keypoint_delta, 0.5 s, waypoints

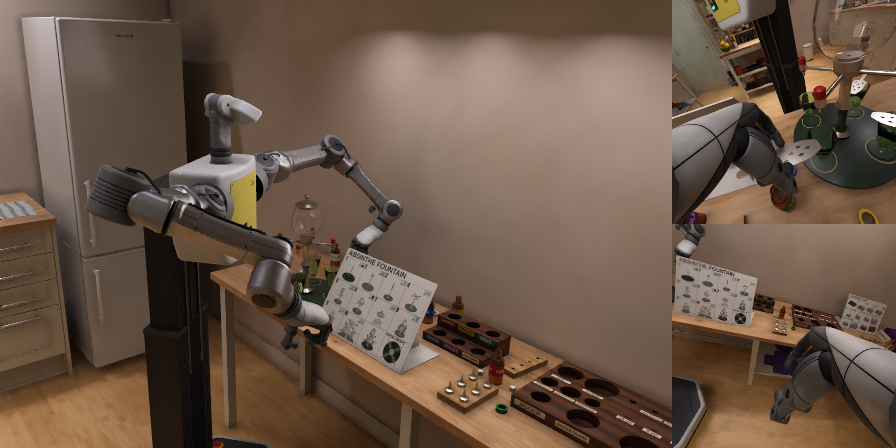R -51 650 1159, -13 95 27, 92 1 39, 20, tips 16 26 122, 17 76 124, 7 47 80, -11 43 71. L 99 797 2094, -22 95 22, 69 -1 72, 16, tips 16 -29 122, 17 -73 124, 7 -49 68, -11 -46 60. Base. Camera 1782, 1 30 95, 100 -3 0

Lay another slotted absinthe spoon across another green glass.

R500500500496500498504500502t500500500i500500500m500500499r500500500 L456527527468500469501500482t500491497i501509497m500500500r500500500 B500500500
